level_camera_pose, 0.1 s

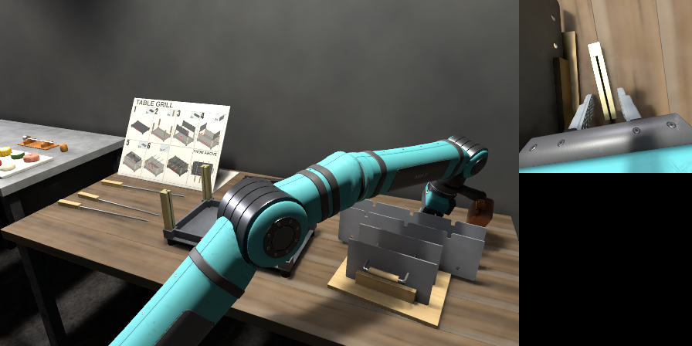R 401 523 829, -29 95 12, 38 0 92, 42. Base. Camera 546, -1 39 92, 100 2 0
R600631457471595512538500592042 B500500500

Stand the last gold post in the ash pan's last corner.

R600632457471595512538500592042
